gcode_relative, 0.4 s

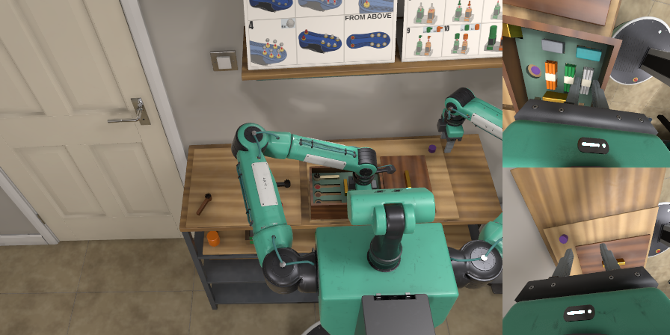R 633 -332 156, 0 0 -100, -100 2 0, 53. L 455 -16 99, 0 0 -100, -100 2 0, 23. Base. Camera -534 214 1637, 59 8 -80, 1 -100 -9

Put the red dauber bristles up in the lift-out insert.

T2 G91 G1 X0.2 Y0.9 Z5.1
